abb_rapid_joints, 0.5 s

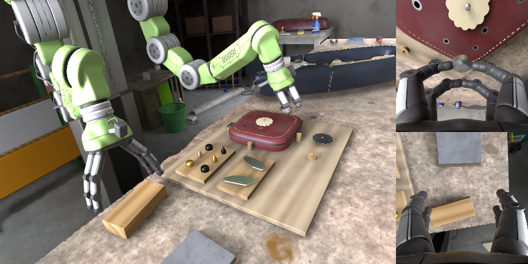R joints 17 -31 79 76 131 133 -151, 481 -321 135, 31 -9 -95, -10 -99 7, 126, tips 18 -74 147, 18 74 147, -18 74 147, -18 -74 147. L joints -1 15 30 77 120 130 75, 624 247 103, 30 22 -93, -59 81 0, 28, tips 18 22 131, 18 -22 130, -18 -6 129, -18 6 129. Torso joints 746. Base. Camera 899 -543 472, -59 66 -47, 78 61 -12
T_ROB_R: MoveAbsJ [17.3,-31.0,79.1,76.1,131.4,132.7,-151.0], vmax, fine, tool0;
T_ROB_R: g_MoveTo 126.1;
T_ROB_R: Set_thumb [18.4,-73.8,146.7];
T_ROB_R: Set_index [18.4,73.7,146.7];
T_ROB_R: Set_middle [-18.4,73.7,146.7];
T_ROB_R: Set_ring [-18.4,-73.7,146.7];
T_ROB_L: MoveAbsJ [-0.7,14.8,30.1,77.1,119.6,130.1,74.7], vmax, fine, tool0;
T_ROB_L: g_MoveTo 28.5;
T_ROB_L: Set_thumb [18.4,22.3,130.6];
T_ROB_L: Set_index [18.4,-22.2,130.2];
T_ROB_L: Set_middle [-18.4,-5.9,129.0];
T_ROB_L: Set_ring [-18.4,6.0,129.0];
Set_torso [745.9];
Set_base [0.0,0.0,0.0];

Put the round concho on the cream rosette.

T_ROB_R: MoveAbsJ [17.3,-30.8,78.9,76.0,131.4,132.6,-151.0], vmax, fine, tool0;
T_ROB_L: MoveAbsJ [-3.7,1.3,36.1,88.0,121.2,133.8,60.7], vmax, fine, tool0;
T_ROB_L: g_MoveTo 13.9;
T_ROB_L: Set_thumb [18.4,14.7,126.8];
T_ROB_L: Set_index [18.4,-11.2,125.3];
T_ROB_L: Set_middle [-18.4,2.0,124.3];
T_ROB_L: Set_ring [-18.4,-1.1,124.3];
Set_base [0.1,0.0,0.0];
